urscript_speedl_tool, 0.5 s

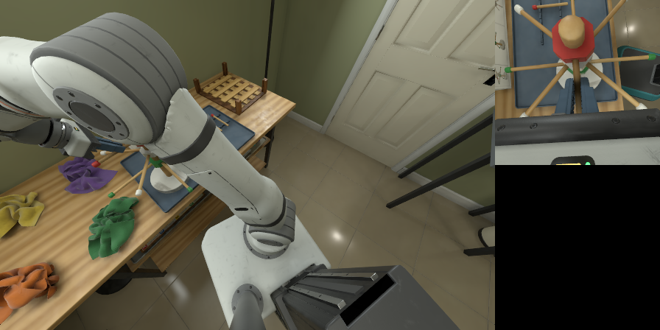R -396 393 323, 35 85 40, 75 0 -66, 9. Base. Camera 673, 0 84 55, 100 0 0

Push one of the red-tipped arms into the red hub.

speedl(in_tool([0.000, 0.000, 0.002, 0.00, 0.00, 0.00]), a=5)
rq_move(216)
set_base([0.000, 0.000, 0.000])
